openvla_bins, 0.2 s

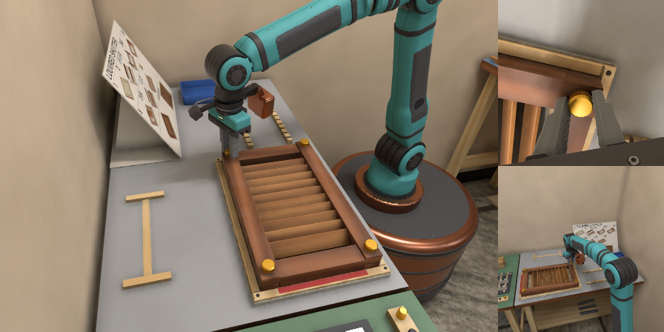R -50 -41 921, -2 78 62, -65 -48 59, 26. Camera 607, 2 -78 -62

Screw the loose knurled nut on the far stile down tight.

128 128 128 128 128 128 92
